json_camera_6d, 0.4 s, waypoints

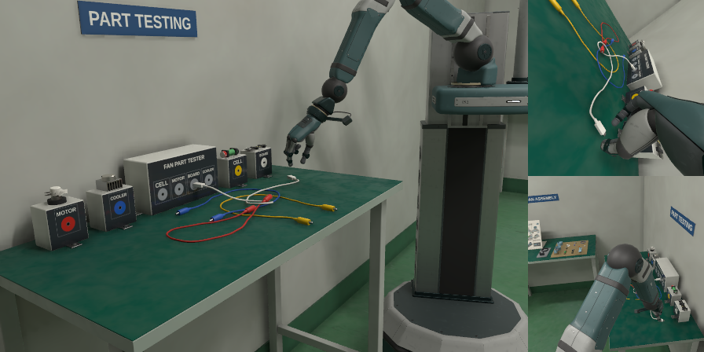R 99 -45 1420, -11 88 46, -83 17 -53, 18, tips 15 24 125, 15 69 126, 6 44 74. Base. Camera 1148, -3 -97 -24
{"arm": {"position": [0.099, -0.045, 1.420], "rotation": [0.540, 0.438, -0.719, -0.834, 0.167, -0.525], "gripper": 0.018, "thumb": [0.015, 0.024, 0.125], "index": [0.015, 0.069, 0.126], "middle": [0.006, 0.044, 0.074]}, "base": [0.000, 0.000, 0.000]}

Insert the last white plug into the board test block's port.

{"arm": {"position": [0.089, -0.029, 1.418], "rotation": [0.487, 0.396, -0.778, -0.871, 0.154, -0.467], "gripper": 0.000, "thumb": [0.016, 0.036, 0.122], "index": [0.016, 0.059, 0.123], "middle": [0.006, 0.044, 0.074]}, "base": [0.000, 0.000, 0.000]}
